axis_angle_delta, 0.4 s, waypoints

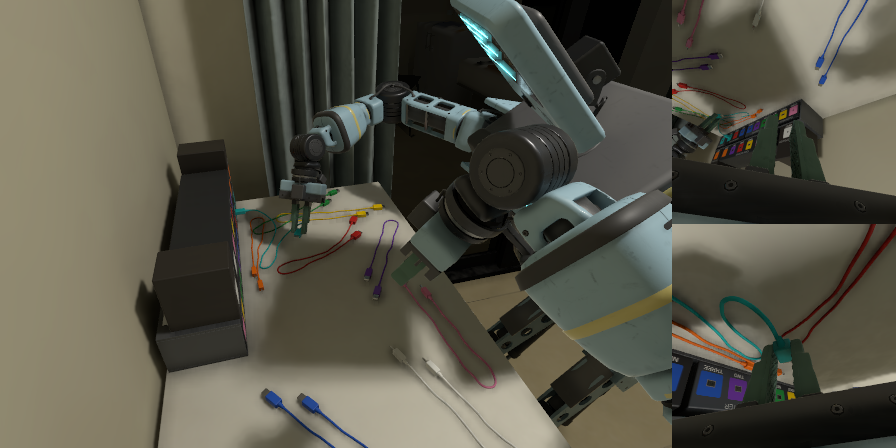R 563 -326 848, 24 43 -87, -87 50 0, 16. L 488 159 1091, 30 -41 -86, 80 60 -1, 14. Base. Camera 668 521 1433, -19 -81 -56, -97 25 -2

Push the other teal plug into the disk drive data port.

right position: 3.3 -10.4 0.1; rotation: -0.02 0.00 -1.00 29.0; gripper: 0.7
left position: 0.0 0.0 0.1; rotation: 0.22 0.98 0.03 0.1
base: 0.0 0.0 0.0
